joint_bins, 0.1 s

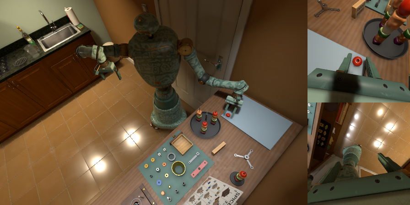R joints 135 53 -96 112 -106 133 -166, 365 -240 1280, 0 0 -100, 0 -100 0, 110. L joints 14 23 58 85 93 -125 -29, 384 563 911, 63 -31 -71, -44 -90 0, 41. Torso joints 384. Base. Camera 1042 301 1980, -55 -24 -80, -16 97 -19

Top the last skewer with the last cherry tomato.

128 128 128 128 128 128 128 255 128 127 129 126 125 131 124 96 128 128 128 128
